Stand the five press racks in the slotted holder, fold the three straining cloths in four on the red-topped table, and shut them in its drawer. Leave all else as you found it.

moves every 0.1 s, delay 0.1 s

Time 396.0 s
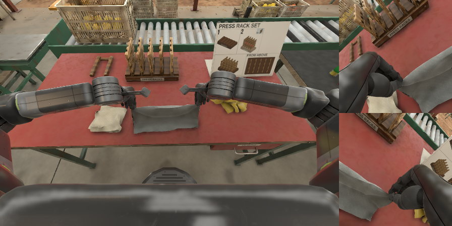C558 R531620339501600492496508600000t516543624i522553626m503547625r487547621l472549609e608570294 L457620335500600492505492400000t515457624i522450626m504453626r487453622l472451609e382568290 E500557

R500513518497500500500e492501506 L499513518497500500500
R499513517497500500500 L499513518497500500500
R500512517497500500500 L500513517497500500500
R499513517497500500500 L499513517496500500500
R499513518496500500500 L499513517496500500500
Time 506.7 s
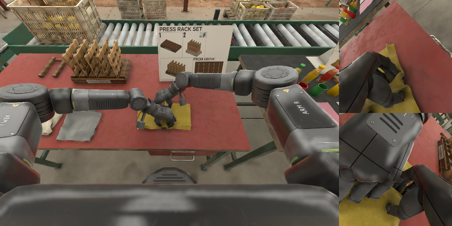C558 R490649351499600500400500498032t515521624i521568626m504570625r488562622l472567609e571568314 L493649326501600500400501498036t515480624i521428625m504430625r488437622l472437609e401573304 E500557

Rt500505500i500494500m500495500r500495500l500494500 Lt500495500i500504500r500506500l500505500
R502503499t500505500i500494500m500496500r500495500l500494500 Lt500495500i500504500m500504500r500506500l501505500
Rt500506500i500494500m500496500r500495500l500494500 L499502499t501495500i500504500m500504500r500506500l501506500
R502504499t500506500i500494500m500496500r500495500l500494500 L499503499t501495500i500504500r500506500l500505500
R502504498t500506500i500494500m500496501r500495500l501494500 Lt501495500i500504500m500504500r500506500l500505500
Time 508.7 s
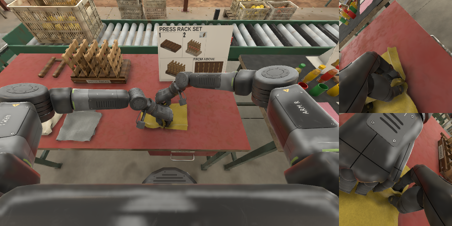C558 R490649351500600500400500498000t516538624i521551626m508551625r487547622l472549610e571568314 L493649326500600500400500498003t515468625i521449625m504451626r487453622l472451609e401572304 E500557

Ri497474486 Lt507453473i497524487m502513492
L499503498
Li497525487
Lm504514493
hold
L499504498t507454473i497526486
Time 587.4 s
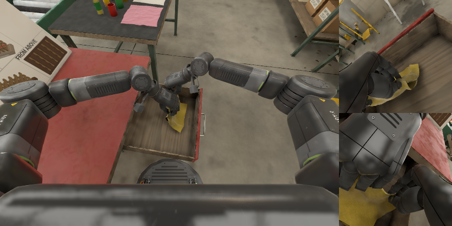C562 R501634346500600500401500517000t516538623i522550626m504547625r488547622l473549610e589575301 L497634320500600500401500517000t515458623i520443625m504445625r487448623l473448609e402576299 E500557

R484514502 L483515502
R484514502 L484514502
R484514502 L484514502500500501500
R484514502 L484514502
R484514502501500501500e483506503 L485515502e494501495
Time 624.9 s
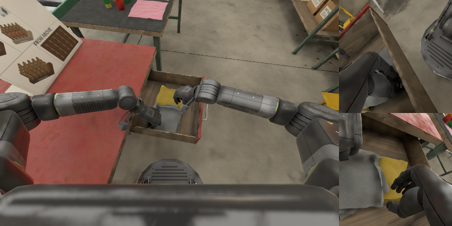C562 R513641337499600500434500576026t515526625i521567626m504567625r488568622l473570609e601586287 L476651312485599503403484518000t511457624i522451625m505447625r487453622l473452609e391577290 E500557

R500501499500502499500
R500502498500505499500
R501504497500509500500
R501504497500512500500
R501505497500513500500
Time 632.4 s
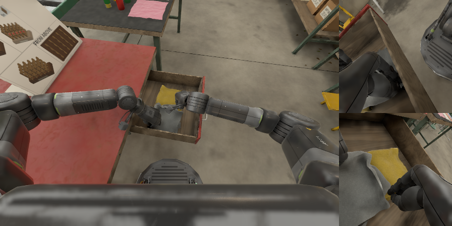C562 R511646335500600500469500595000t513545623i524551626m503552626r487551622l473553609e594595285 L476651312485599503403484518000t511457624i522451625m505447625r487453622l473452609e391577290 E500557

hold
hold
Rt499500500
hold
Rt499499500i499499500
hold
Rt499500500
hold
Rm501499499
hold
hold
hold
hold
Ri500499500
hold
hold
Ri499499500
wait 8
Rm500499500
hold
Rt500500499
hold
Rm500499499
Rt500502499i500499500m500499499
Ri501500500
R501502496502502501500t500496500i501505501m500504500r500505500l499505501
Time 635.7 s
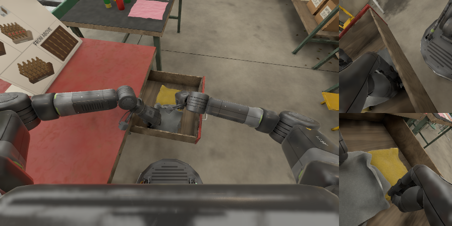C562 R511646335500600500469500595000t512544622i522549625m503551626r487551622l473553609e594595285 L476651312485599503403484518000t511457624i522452625m505447625r487453622l473452609e391577290 E500557

R502504494504504501500t499486501i501511501m499512501r500512500l499509501
R503506492506505501500t499480501i501516501m500515500r500514500l500515500
R502505492506505501500t500484501i499515500m500514500r500509499l500510500
R501503494t501491501r500508500l501507499
Rt502497501m501503500l500505500
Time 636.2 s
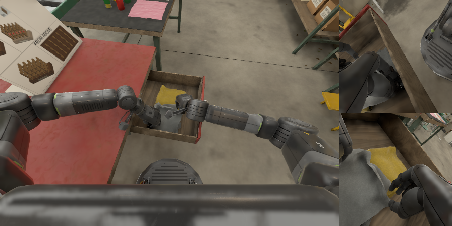C562 R512649333498600507475493597023t511527623i524564626m503566626r487564621l472566610e595599281 L476651312485599503403484518000t511457624i522452625m505447625r487453622l473452609e391577290 E500557

Ri499502500
Rt502501500
Rt501501500m500500499
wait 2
Rt501501500i499500499
R500500499
R500502499
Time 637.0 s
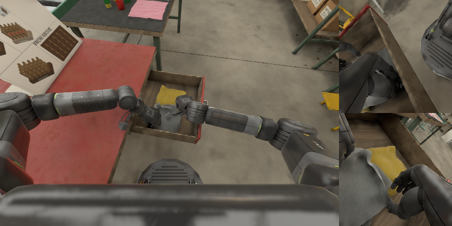C562 R512649333498600508476492597028t514525624i521568625m504569625r487569622l472571610e595599281 L476651312485599503403484518000t511457624i522452625m505447625r487453622l473452609e391577291 E500557

R500505499
R500505499
R500505499
R500505499
R500505499501500501500
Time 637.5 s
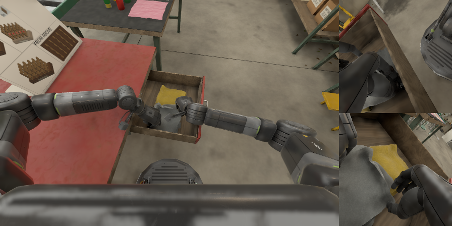C562 R512652333498600508476492597028t515525624i521568625m504569625r487569622l472571610e595600280 L476651312485599503403484518000t511457624i522452625m505447625r487453622l473452609e391577291 E500557

R500505500
R501505500
R500505499
R500504499
R500502499
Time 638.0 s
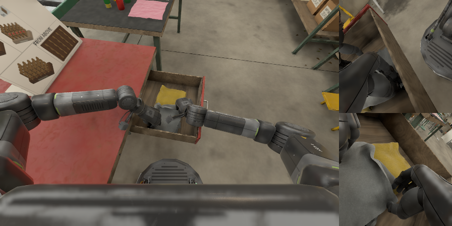C562 R512655333498600509476491597028t515525624i521568625m504569625r487569622l472571610e594601279 L476651312485599503403484518000t511457624i522452625m505447625r487453622l473452609e391577291 E500557

hold
hold
Rt501502500i500499500m500499500r500496500l500495500
Rt501506499i500497500m500498500r500495500
Rt501511498i500495499m501497499
R499499501t501508498r500497500l500497500
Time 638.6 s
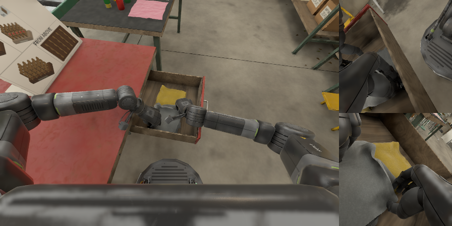C562 R512655333498600509476491597025t515527624i521568625m504568625r487566622l472567610e594602279 L476651312485599503403484518000t511457624i522452625m505447625r487453622l473452609e391577291 E500557

R498499501t500503500m500498500r500498500
Rt500498501i500500501r500498500l500498500
Rt499496502
Rr500498500l500498500
Ri500499500m500499500r500498500l500497500
Rt500504499i500497499m500497500r500497500
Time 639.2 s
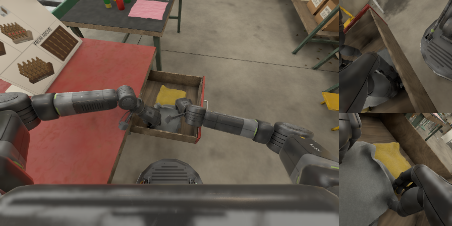C562 R512655333498600509476491597019t515531624i521564625m504565625r487561622l472563610e594602279 L476651312485599503403484518000t511457624i522452625m505447625r487453622l473452609e391577291 E500557

Rt502518494i500490497m500494498
Rt504532486i499483494m501490497l500499500
Rt505537479i499479491m501489495r500499500l500499500
Rt504529482m501491496r500499500l500498500
Ri500481492m500491497r500498500
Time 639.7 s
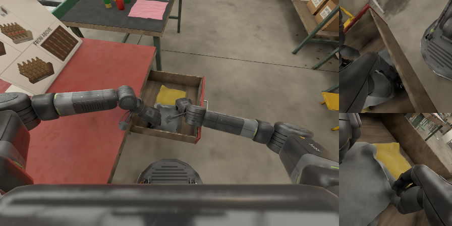C562 R511655333498600509476491597000t515544620i519559624m505558623r487558622l472560610e594602279 L476651312485599503403484518000t511457624i522452625m505447625r487453622l473452609e391577291 E500557

Rt505529483i501480492l500498500
Rt505530482i501478491m500491497r500498500l500498500
Rm500490496r500497500l500497500
Rt505529482i498476490m501489495r500497500l500497500
Rm501488495
Rt505529482i498475489r500498500l500498500
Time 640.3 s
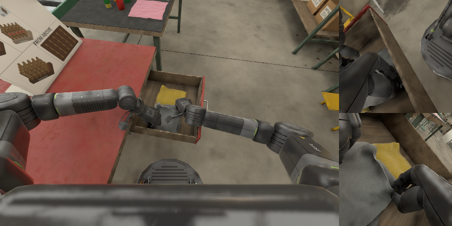C562 R512655333498600509476491597000t516547620i522560625m504557624r487555622l472557610e594602279 L476651312485599503403484518000t511457624i522452625m505447625r487453622l473452609e391577291 E500557

Rm500487494r500498500
Rt505528482m500487494l500498500
hold
Ri498475488
R500496500499499499500t506528482
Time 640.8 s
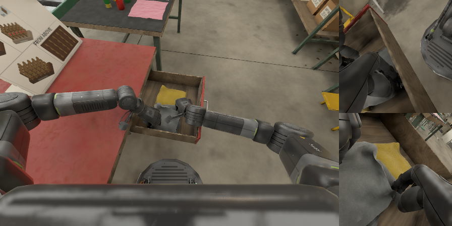C562 R512655333498600509476491597000t514549619i521559625m504557625r487552622l472554610e594602279 L476651312485599503403484518000t511457624i522452625m505447625r487453622l473452609e392577291 E500557

R500493500
R499490501499498500500
R499489501499497500500r500499500
R498487502498497499500
R499487502498498499500
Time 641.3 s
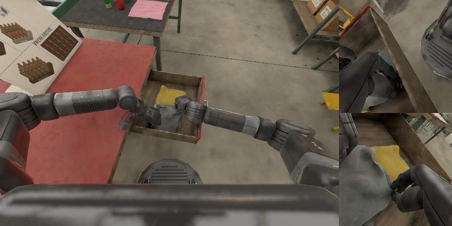C562 R511652334498600507473493596000t515549619i523559625m504557625r487552622l473554610e594600281 L476651312485599503403484518000t511457624i522452625m505447625r487453622l473452609e391577291 E500557

R498489501499498500500e501492507
R499492500
hold
R501498499499500500500
hold
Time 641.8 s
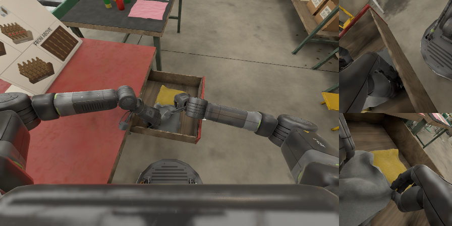C562 R510648335498600505471495595000t515549619i523559625m504557625r487551622l473554610e594597284 L476651312485599503403484518000t511457624i522452625m505447625r487453622l473452609e392577291 E500557

hold
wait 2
R500499500
R499497501500499500500
R498495503500497500500
R497493505500496500500
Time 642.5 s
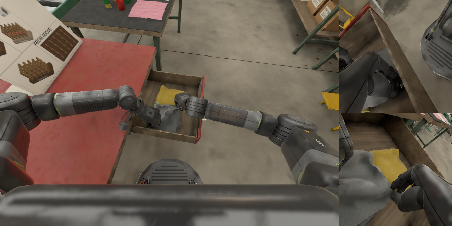C562 R511648335499600504470496595000t515549619i523559625m504557625r487551622l473554610e594597284 L476651312485599503403484518000t511457624i522452625m505447625r487453622l473452609e392577291 E500557

R496493507500495500500
R495493508500494499500
R496495509500494499500
R496498510499494500500
R497501511499495500500
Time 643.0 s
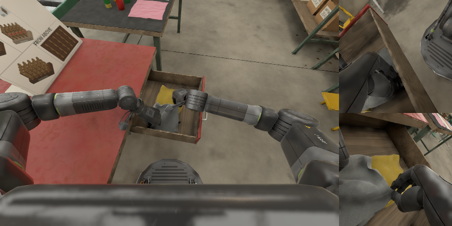C562 R509645339499600504462496592000t515549619i523559625m504557625r487551622l473554610e593594287 L476651312485599503403484518000t511457624i522452625m505447625r487453622l473452609e392577290 E500557

R497502512499495499500
R497504511498495499500
R497504508499495500500
R498505505499495500500
R500507502500496500500
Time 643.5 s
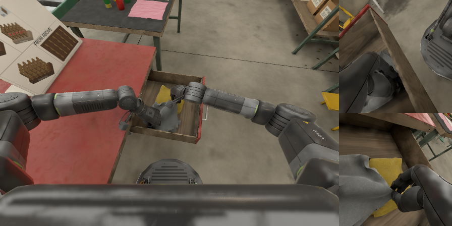C562 R507647344500600501453499588000t515549619i523559625m504557625r487551622l473554610e591592290 L476651312485599503403484518000t511457624i522452625m505447625r487453622l473452609e392577290 E500557

R500509500500497500500
R500509499500498500500
R500507499
R500503499500499500500
R500501499
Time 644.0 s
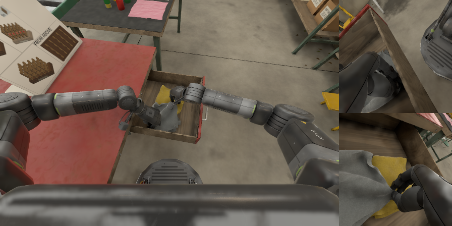C562 R507652345500600500449500586000t515549619i523559625m504557625r487551622l473554610e590593290 L476651312485599503403484518000t511457624i522452625m505447625r487453622l473452609e391577290 E500557

hold
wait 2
Rt505524486i497478491m501489495r500502500l500501500 Lt509462478i497521489m500511495r500498500l499497500
Rt502505497i498491496m500499498r500510501l499509500 Lt506483491i499504497m500500498r500489501l498490501
Rt501482504i499507499m500510499r500514500l499513500 Lt504511500i499485501m500487500r498479501l498480501
Rt501473505i501512500m500514500r500517500l500514500 Lt504521501i499480501m500486500r499479500l500478500
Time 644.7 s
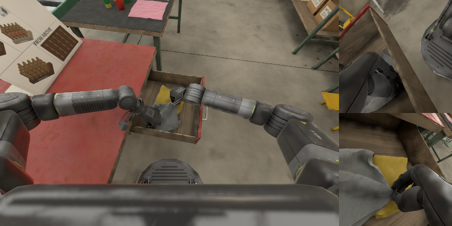C562 R507652345500600500448500586000t514549619i520559626m504558625r487554622l472556610e590593290 L476651312485599503403484518000t511457623i521451625m504446625r487450622l472448610e392577290 E500557

Rt502470505i500514500m500514500l500509500 Lt505525502i499477500m500484501r501486499l501486499
Rt500484502i500509501m500507501r500508500l501508499 Lt502516501i500486499m500491501r502493499l501493499
Rt500495500i500502500m500501500r500503500 Lt500505500i500495499m500496500l501497499
Rt500501500l500504500 Lt500499500
Li500502500m500501500
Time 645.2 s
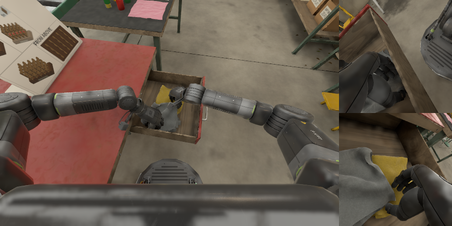C562 R507652345500600500448500586037t515521624i521572625m504572625r487572622l473572609e590593290 L476651312485599503403484518037t515479624i521427625m504428625r488429621l472427609e392577290 E500557

Rt500501500
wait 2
R500494499 L501494499500500499500
R500488499 L501488499499500498500
R501481499 L501482498499500498500
R501477499e504488506 L501478498499499497500
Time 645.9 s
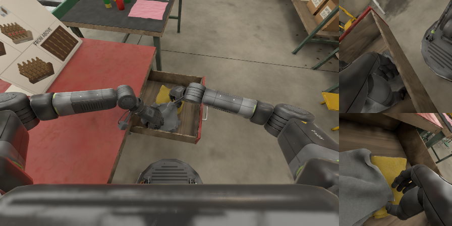C562 R507650345500600500448500586034t515522624i521571625m504571625r487572622l472574609e591592290 L476649311486599503403486518034t515478624i521429625m504429625r488428621l473426609e391576290 E500557

R500474500500499500500 L502475498499499496500
R500474500500496500500 L503475498499500496500
R500475499500493500500 L502475499499500496500
R500475499500491500500 L502475499499500495500
R499474499500491500500 L503475499499500495500
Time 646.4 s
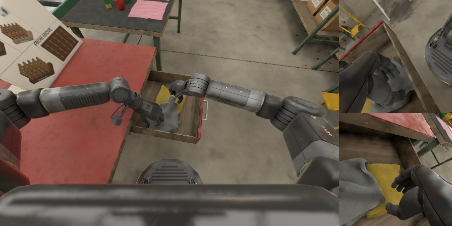C562 R507638345500600500444500583034t515522624i521571625m504571625r487572622l472574609e593586293 L477638311492600501402492518034t515478624i521429625m504429625r488428621l473426609e388572289 E500557

R499475499500491500500 L503477499499500496500
R500479499499492500500 L503480499500500497500
R500485499500494500500 L502485499500500497500
R500491499500497500500 L501492499
R500496499
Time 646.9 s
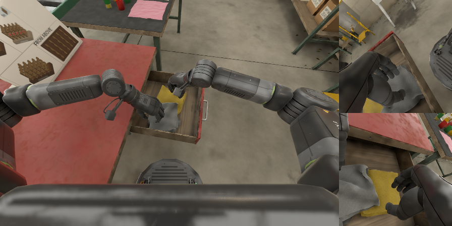C562 R506628345500600500433500574034t515522624i521571625m504571625r487572622l472574609e595580296 L478627311499600500402499518034t515478624i521429625m504429625r488428621l473426609e385569288 E500557

hold
hold
R503495500500497500500t500499500i500501500m500501500r500501500l500501500 L502490499t500501500i500499500m500499500r500499500l500499500
R505490501500494500500 L505480498e501489505
R507483503500490501500 L509469498
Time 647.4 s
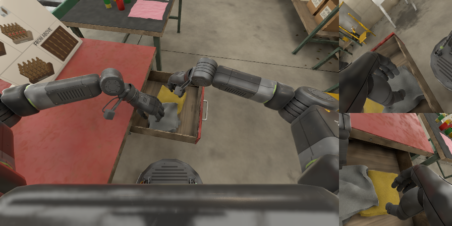C562 R507626345501600500431500572034t515522624i521571625m504571625r487572622l472574609e596579296 L479626311500600500402500518034t515478624i521429625m504429625r488428621l473426609e385569288 E500557

R509479503500487501500 L512464497
R512478502500485500500 L515467497
R512479500500485500500 L518475497500499500500
R513480499500485500500e510484499 L521483497500497500500
R513482499500485500500 L524487498500496500500
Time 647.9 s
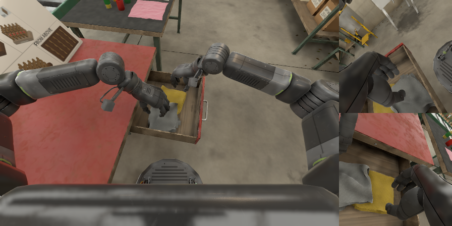C562 R511617346500600500417500555036t515521624i521572625m504572625r487573622l472575609e600572296 L485611310500600500402500518036t515479624i521428625m504428625r488427621l472425609e388563293 E500557

R514483498500485500500 L527489498500495500500
R514485497500485500500 L530490499500495500500
R514486496500485500500 L534491500500495500500e527494520
R515488494500485500500 L537492501500495500500
R515489491500486500500 L539493501500495500500
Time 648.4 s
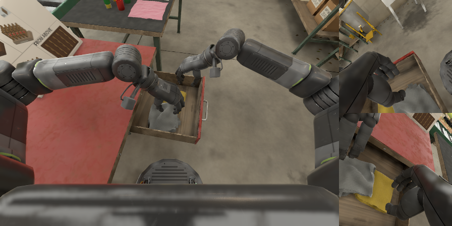C562 R518609345500600500405500531036t515521624i521572625m504572625r487573622l472575609e604567294 L499606310500600500400500509036t515479624i521428625m504428625r488427621l472425609e399561302 E500557

R516489487500486500500 L542494501500495500500
R517490483499485500500 L546496501501495499500
R516491482499485500500 L547497501501495499500
R514494485500488500500 L540497501501496500500
R510496488500492500500 L530498501500497500500e530496508
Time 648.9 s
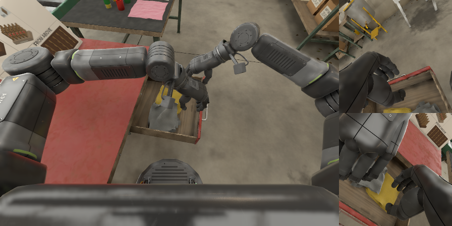C562 R526604339499600500400499506036t515521624i521572625m504572625r487573622l472575609e609565291 L521604310500600499400500501036t515479624i521428625m504428625r488427621l472425609e420560311 E500557

R504497493500496500500 L516499501
hold
L498499499
R499499499
hold
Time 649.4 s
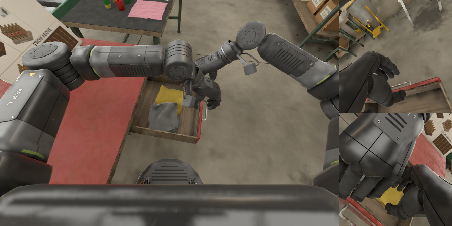C562 R529603336499600500400499498036t515521624i521572625m504572625r487573622l472575609e610565289 L529603311500600499400500498036t515479624i521428625m504428625r488427621l472425609e427559313 E500557

hold
hold
R498499499
hold
hold
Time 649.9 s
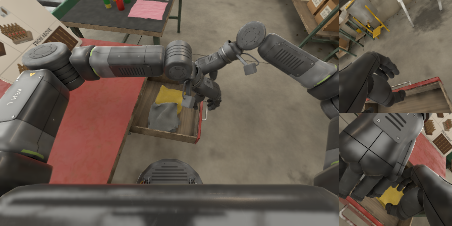C562 R529603336499600500400499498036t515521624i521572625m504572625r487573622l472575609e610565289 L529603311500600499400500498036t515479624i521428625m504428625r488427621l472425609e427559313 E500557

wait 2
B499501504
B498502510
B497503518
B495505526
R499499499 B493506534
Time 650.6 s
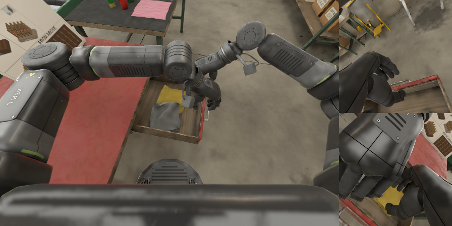C562 R529604336499600500400499498036t515521624i521572625m504572625r487573622l472575609e610565289 L529603311500600499400500498036t515479624i521428625m504428625r488427621l472425609e427559313 E500557

B492507540
B491508546
B490510552
B489511559
B487511564
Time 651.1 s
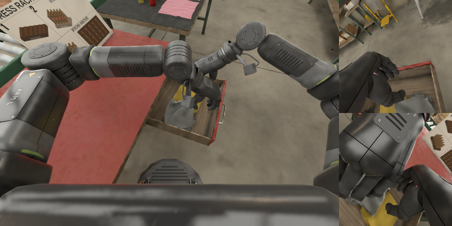C562 R529604336499600500400499498036t515521624i521572625m504572625r487573622l472575609e610565289 L529603311500600499400500498036t515479624i521428625m504428625r488427621l472425609e427559313 E500557

B486512568
B485513573
B485513575
B485513578
B484514581
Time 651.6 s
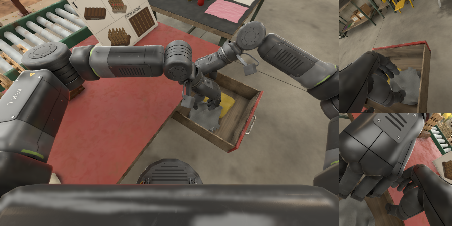C562 R529604336499600500400499498036t515521624i521572625m504572625r487573622l472575609e611565289 L529603311500600499400500498036t515479624i521428625m504428625r488427621l472425609e427559313 E500557

B483515583
B483515583
B484514582
B484514582
B484514581
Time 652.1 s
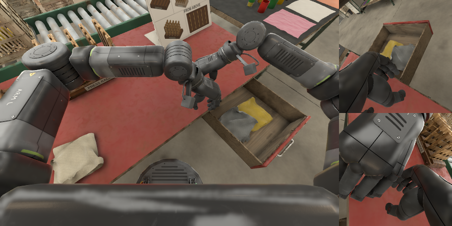C562 R529603336499600500400499498036t515521624i521572625m504572625r487573622l472575609e611565289 L529603311500600499400500498036t515479624i521428625m504428625r488427621l472425609e428559313 E500557

B484514579
B484513577
B485513573
B486512568
B487511565
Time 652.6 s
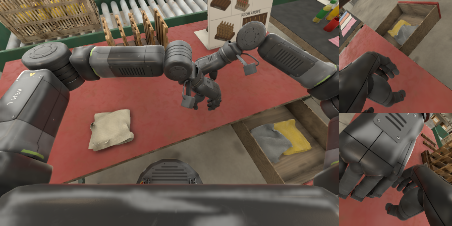C562 R529603336499600500400499498036t515521624i521572625m504572625r487573622l472575609e611565289 L530603311500600499400500498036t515479624i521428625m504428625r488427621l472425609e428559313 E500557

B489510558
B490510553
B491509546
B492507541
B493506534
